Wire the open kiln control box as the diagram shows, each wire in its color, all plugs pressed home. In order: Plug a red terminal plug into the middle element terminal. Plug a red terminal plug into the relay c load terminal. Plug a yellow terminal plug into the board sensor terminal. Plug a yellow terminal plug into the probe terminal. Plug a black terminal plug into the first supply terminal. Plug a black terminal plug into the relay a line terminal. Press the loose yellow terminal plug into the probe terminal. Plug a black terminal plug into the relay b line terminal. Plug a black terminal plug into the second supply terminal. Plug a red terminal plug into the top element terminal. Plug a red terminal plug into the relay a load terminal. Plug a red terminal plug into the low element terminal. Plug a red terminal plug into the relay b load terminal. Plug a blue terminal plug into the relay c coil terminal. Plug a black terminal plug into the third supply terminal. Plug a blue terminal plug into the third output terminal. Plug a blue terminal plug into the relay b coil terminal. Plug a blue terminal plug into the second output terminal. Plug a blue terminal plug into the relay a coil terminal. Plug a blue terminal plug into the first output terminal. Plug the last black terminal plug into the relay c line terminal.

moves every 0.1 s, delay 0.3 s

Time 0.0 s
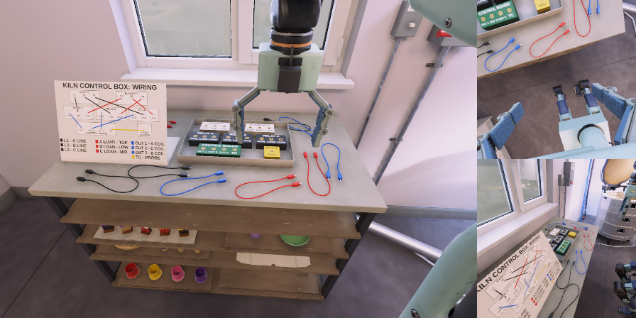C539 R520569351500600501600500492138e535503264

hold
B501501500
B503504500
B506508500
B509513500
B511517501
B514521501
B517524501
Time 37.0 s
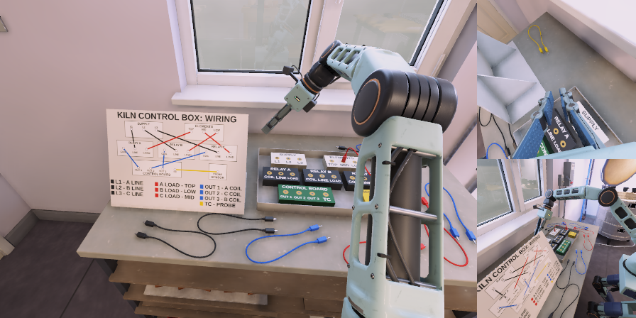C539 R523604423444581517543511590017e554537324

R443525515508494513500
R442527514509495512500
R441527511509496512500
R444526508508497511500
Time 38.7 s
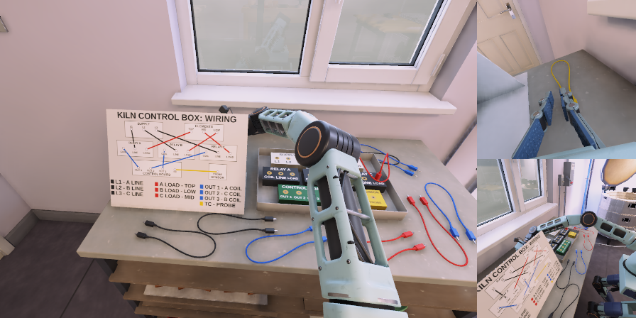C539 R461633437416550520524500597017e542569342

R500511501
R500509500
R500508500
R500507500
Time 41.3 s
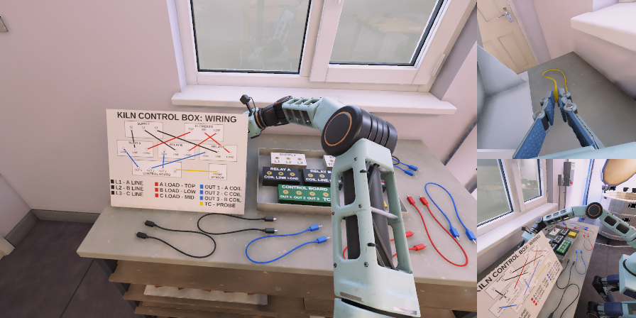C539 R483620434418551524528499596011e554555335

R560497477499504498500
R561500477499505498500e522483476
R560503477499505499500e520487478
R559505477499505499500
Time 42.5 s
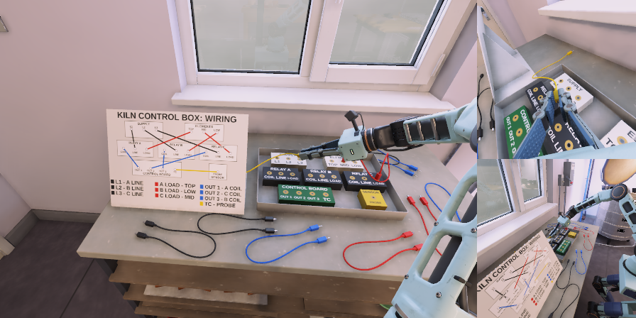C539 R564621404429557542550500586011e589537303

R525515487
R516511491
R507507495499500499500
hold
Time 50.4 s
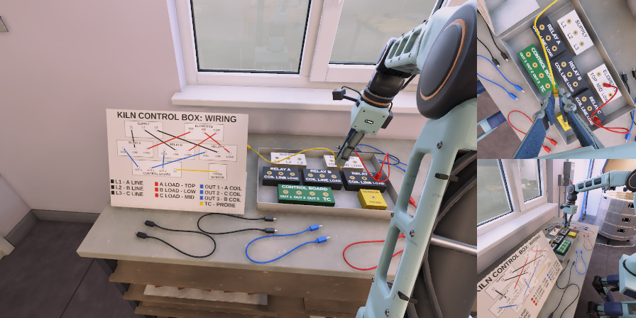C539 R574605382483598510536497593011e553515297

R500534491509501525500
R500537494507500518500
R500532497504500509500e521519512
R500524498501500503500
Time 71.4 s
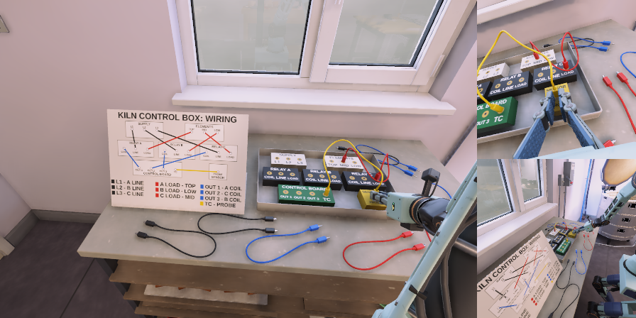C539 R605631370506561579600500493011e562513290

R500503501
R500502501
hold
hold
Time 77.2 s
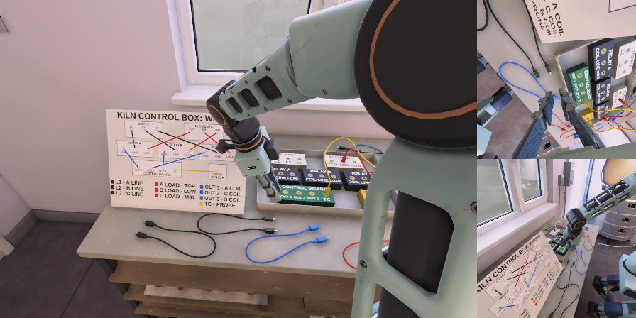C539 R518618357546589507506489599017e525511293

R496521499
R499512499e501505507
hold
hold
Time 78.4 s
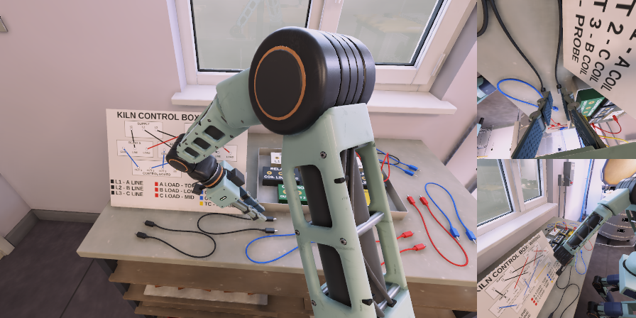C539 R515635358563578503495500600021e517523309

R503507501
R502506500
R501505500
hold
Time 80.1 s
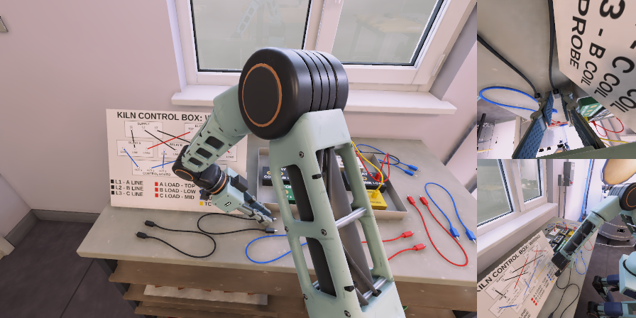C539 R519641359567574502497500600012e515527313

hold
hold
hold
R500492501
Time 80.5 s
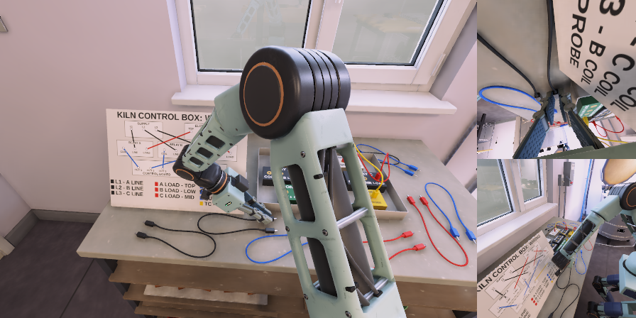C539 R519641359567574502497500600011e515527313

R500483501
R500471503
R502462507500500501500
R504453513504500509500
R507448518508500518500
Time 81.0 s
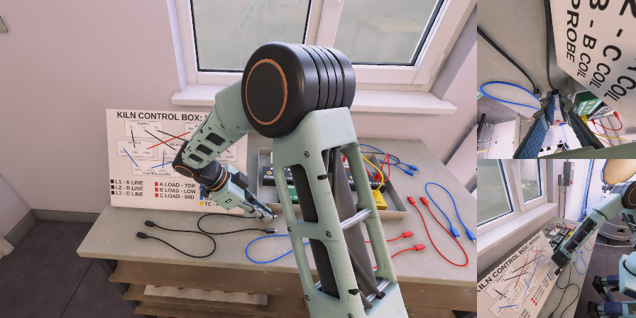C539 R519637359567574502497500600011e516525311

R510449522511500524500
R511458524511500527500
R511466526511501529500
R511470528512501530500
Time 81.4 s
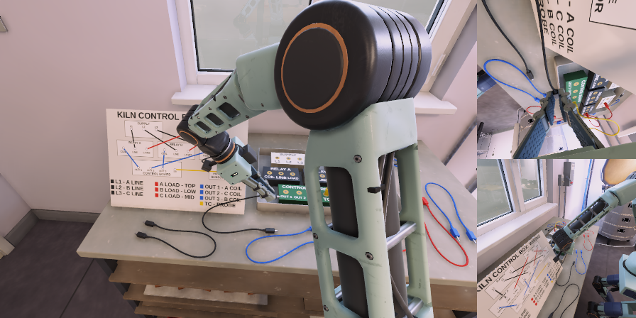C539 R521615366552585509498491600011e528511293

R511474531511501530500
R512478532510502530500
R513482536509503531500
R514487538507503531500
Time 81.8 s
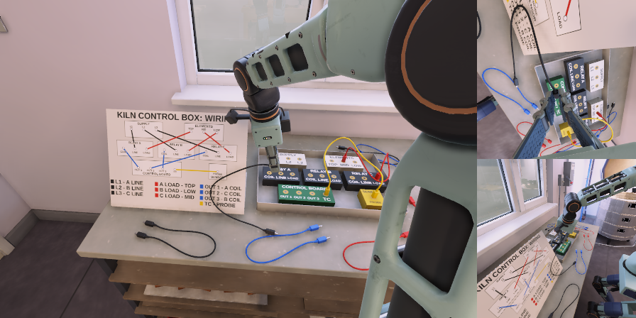C539 R526600377513596524506475597011e537506279

R514494543505503531500
R514502546502503532500
R514515548499503530500
R513528549495503528500
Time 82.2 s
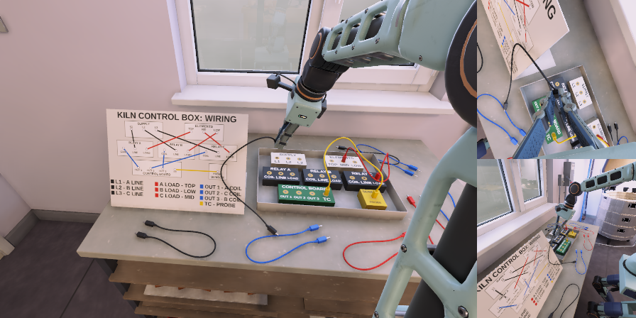C539 R532592393472589535522471593011e549509286

R510543542493503522500
R507553532492502515500
R502553520493501509500
R500548510495501504500
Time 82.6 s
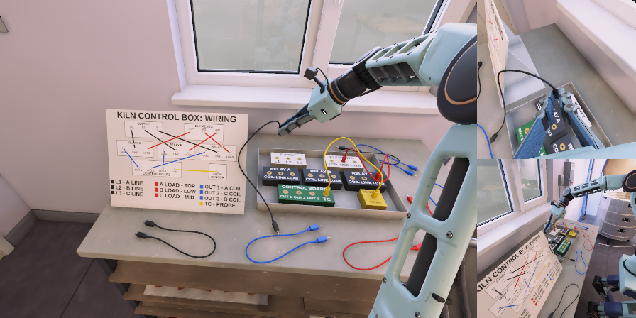C539 R538600413439572534536487592011e568528309

R499535503
R499524500
R499513500
hold
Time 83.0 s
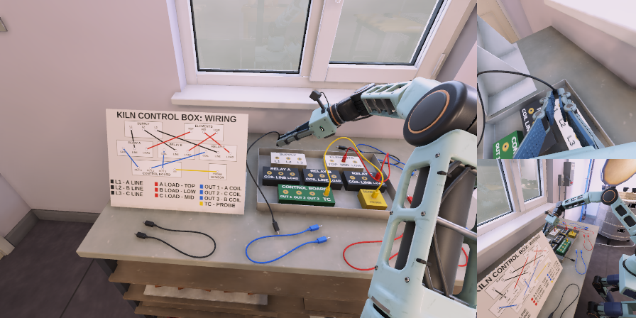C539 R540618421431567529538499593011e573542319

hold
hold
hold
R501502498
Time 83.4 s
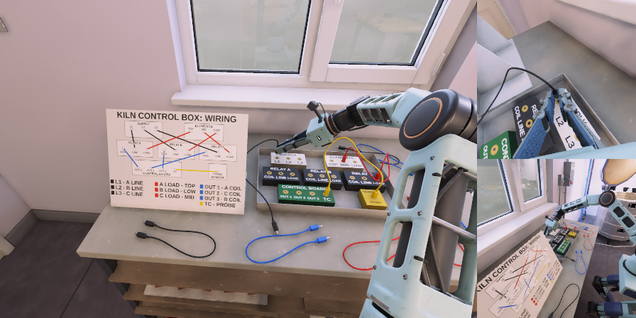C539 R540625421432567529538499592011e574544321

R503505497
R503505498500500501500
R501505499
R500505500
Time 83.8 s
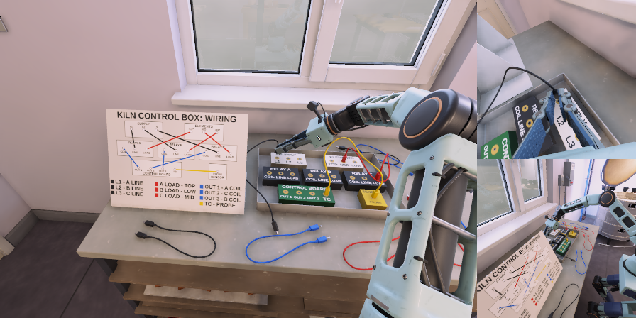C539 R540625421432567529538499592011e574544321

R500505500
R500505500
R500504500
hold
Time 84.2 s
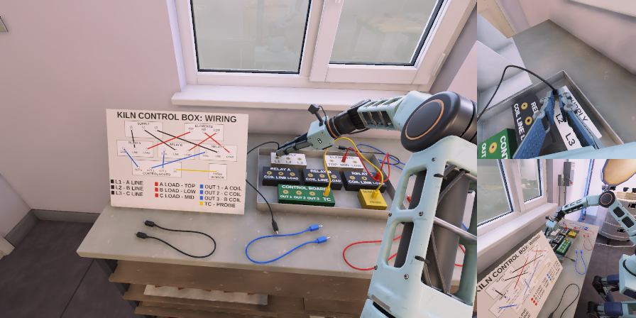C539 R540627421431567529538499592011e575545321

hold
hold
R500506500
R500509500
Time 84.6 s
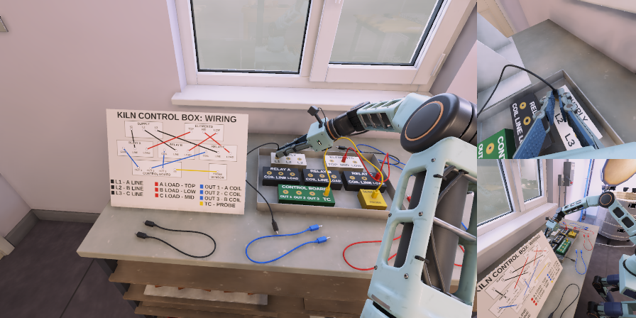C539 R540628421431566529538499592011e575546322

R500512500
R500513500
R500513500
hold
R500505500
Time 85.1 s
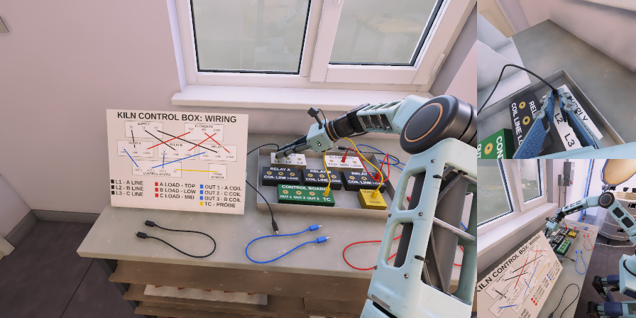C539 R540629421430566530538499592011e576547322

R500501500
R500500499
R500499499500500499500
R500498499
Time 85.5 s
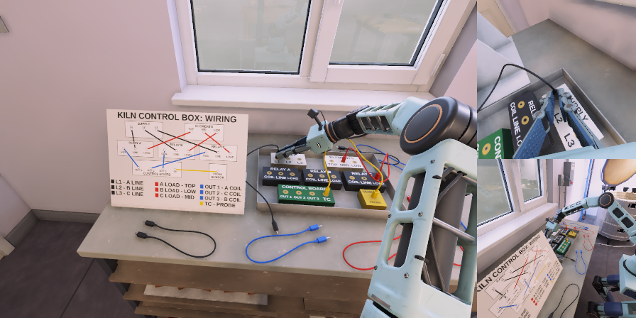C539 R540630421431566529538499592011e576547322

hold
hold
R500499500500500500510
R500500500500500500506
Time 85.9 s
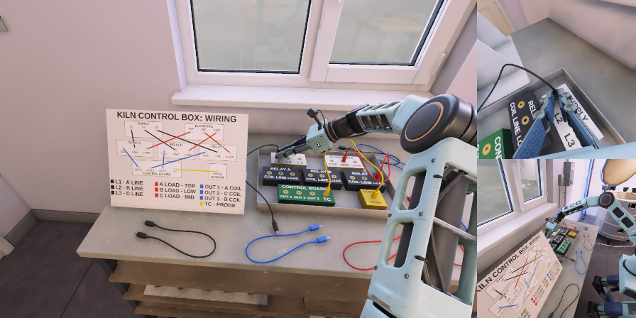C539 R540630421432567530539499592011e576546321

hold
R501500500
R503496499
R507493497
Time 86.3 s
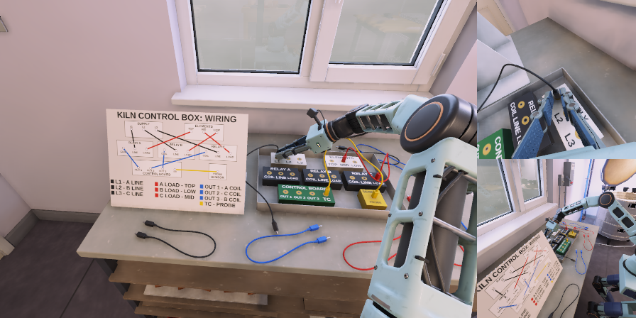C539 R540630421432567530539499592017e576546322

R513487494
R518483492
R522479491
R525475490
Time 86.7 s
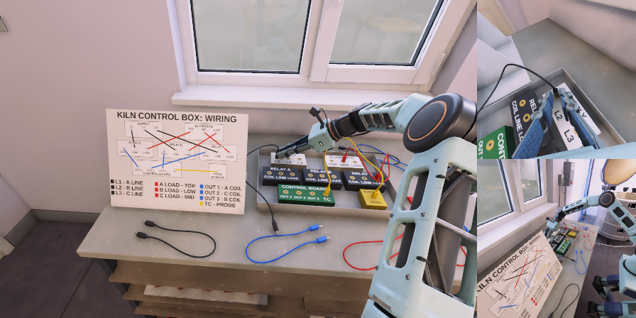C539 R543627419432567530539499592017e576545320

R529471488
R530469486499500500500
R516469482494502497500
R500470478488505494500
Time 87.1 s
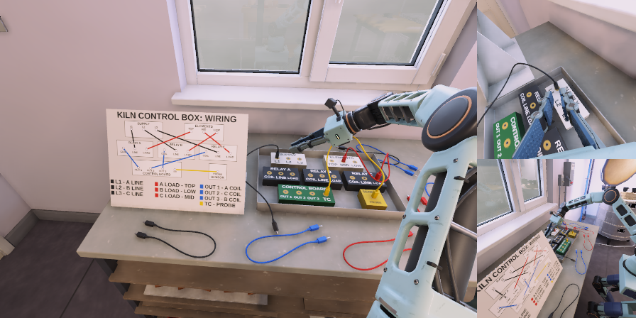C539 R554616415432567530539498592017e579540315

R484475471481508490500
R477485464477511486500
R472490461476513483500
R470488459475514480500
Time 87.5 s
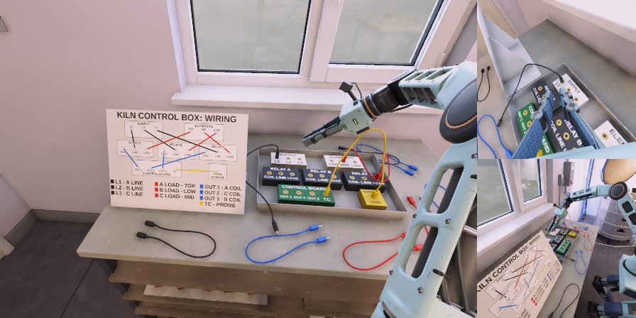C539 R556605405439576523546510588017e572529308

R468500459476514479500
R469509460478515479500
R469513460479515479500
R468518461480516479500
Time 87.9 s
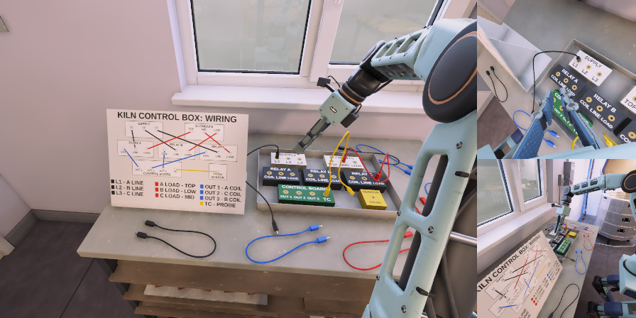C539 R544602388462592506567523570017e554517300

R469526463482516478500
R471532465485516478500
R477536473488513481500
R485536482491510486500
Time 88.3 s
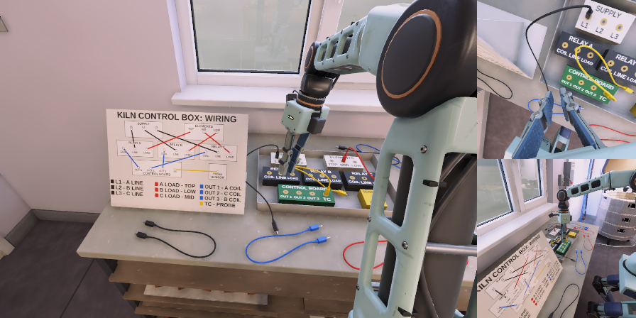C539 R531610372491598485588515545017e540514299

R492529491495506492500
R496521496
R499511499
hold
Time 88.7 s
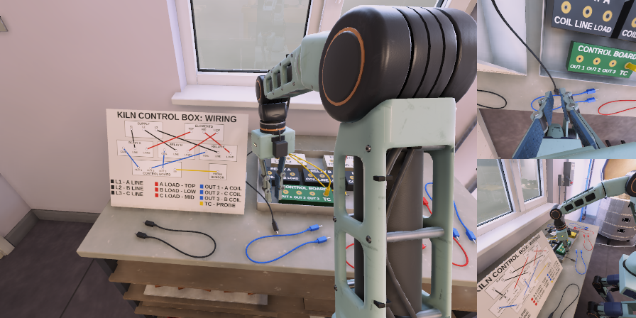C539 R524623363508596472595501531017e533517304

hold
hold
hold
R502501493501500500509
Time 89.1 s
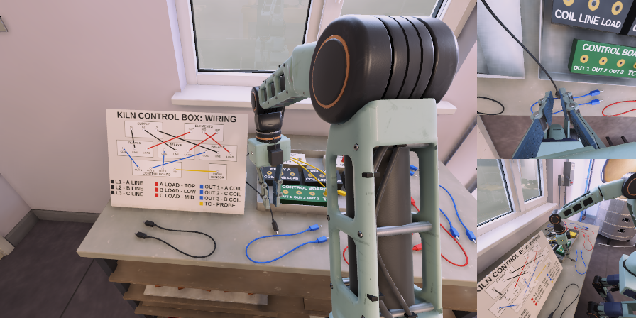C539 R523627363509595472595500530017e531519307

R503504487
R504508484501500500500
R504514485501500500500
R503517489502500501500
R502519492
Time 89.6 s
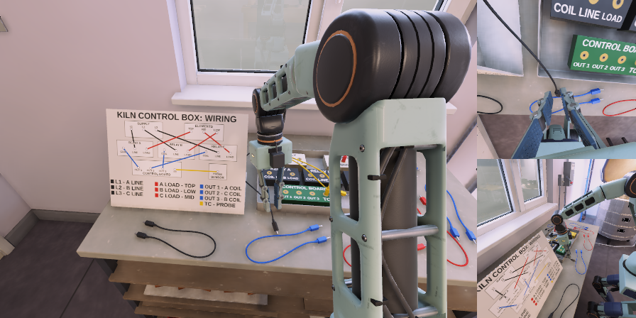C539 R524628360509596473595500530025e532517304

R501518495
R501515497
R500511498
R500509498
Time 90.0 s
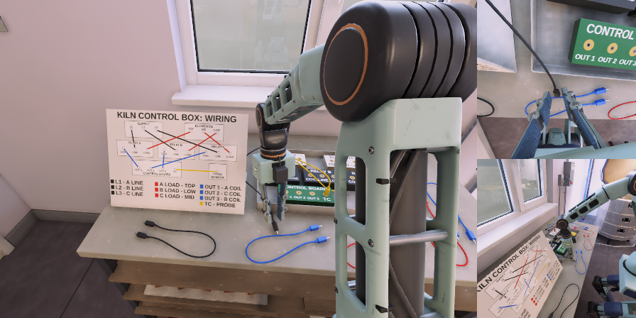C539 R525636355508596474595500530026e532517303

hold
hold
hold
R500500500500500500474
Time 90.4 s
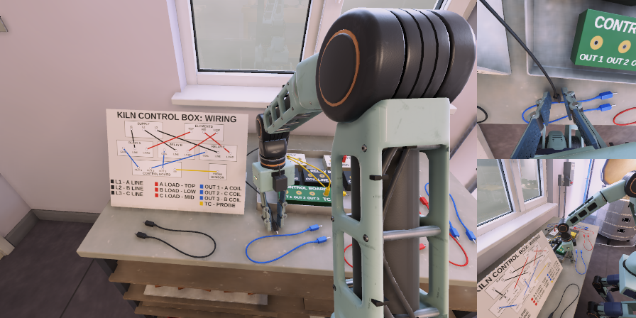C539 R525641354508596474595500530026e532518305

hold
hold
hold
hold
hold
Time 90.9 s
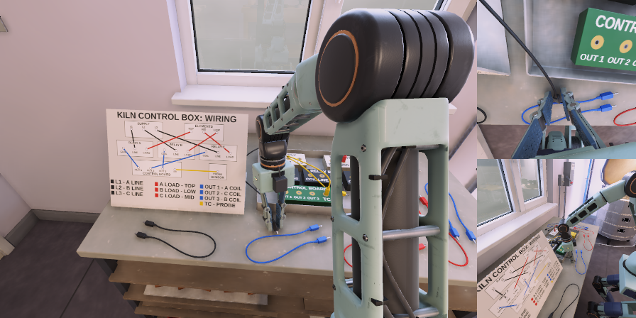C539 R525641354508596475595500530016e532518305

hold
R500492501
R500483501
R500472502
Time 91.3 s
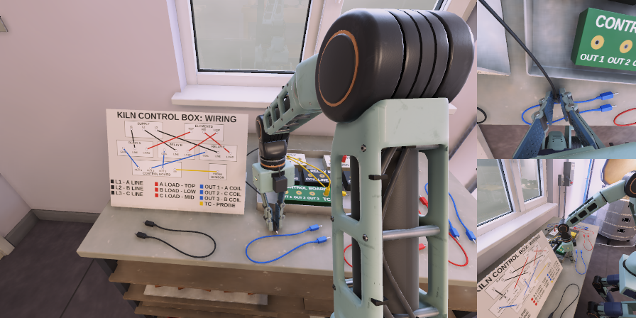C539 R525641354508596475595500530015e532518305

R501463505501500500500
R503454510506501503500
R505447514511503507500
R507446518518505510500
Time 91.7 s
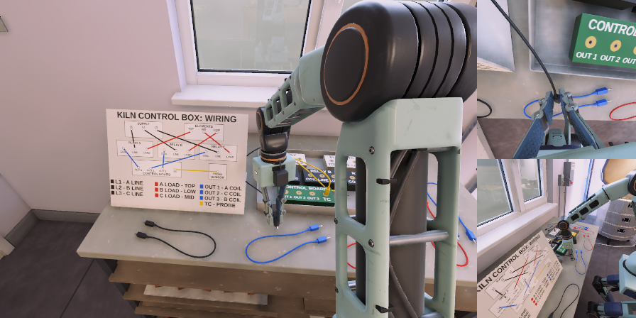C539 R525632355508597475595500530015e533514299

R508451522523506512500
R509458526525507513500
R509465528526507512500
R509473532526508511500
